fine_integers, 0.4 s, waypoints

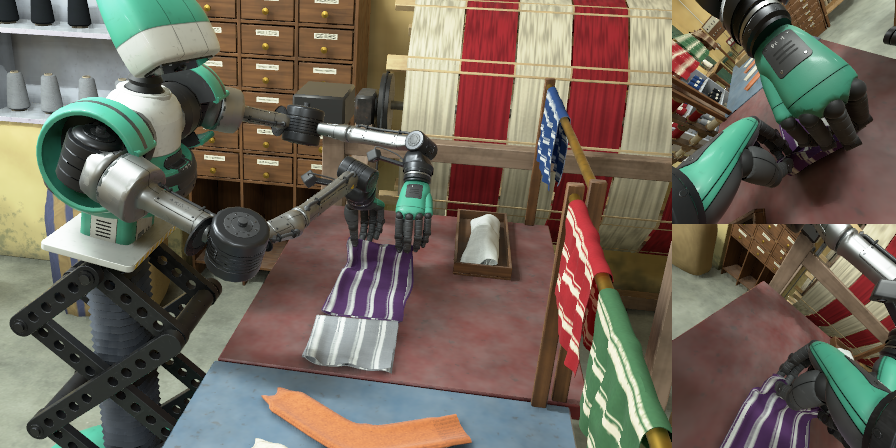R 466 129 871, 0 4 -100, 1 100 4, 0, tips 16 43 122, 21 57 125, 4 57 125, -13 53 122, -28 55 109. L 568 131 871, -1 -4 -100, 0 100 -4, 1, tips 16 -41 122, 21 -57 125, 4 -57 125, -13 -53 122, -27 -55 110. Base. Camera 662 -1303 1513, -15 91 -39, 98 18 3
46595,12857,87098,159,31365,678,0,1639,4266,12237,2134,5729,12514,361,5726,12484,-1298,5286,12156,-2795,5483,10923,56822,13059,87072,21,-31311,598,140,1596,-4095,12246,2101,-5723,12510,402,-5747,12492,-1306,-5327,12200,-2746,-5486,10960,0,0,0

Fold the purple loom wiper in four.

46625,7717,88473,121,31353,1658,0,1617,5071,11933,2088,5084,12292,410,5426,12383,-1296,5265,12147,-2780,5567,10924,56831,7942,88584,32,-31321,-821,0,1599,-4860,11971,2075,-4918,12305,460,-5406,12315,-1289,-5293,12165,-2736,-5477,10959,-2,6,2
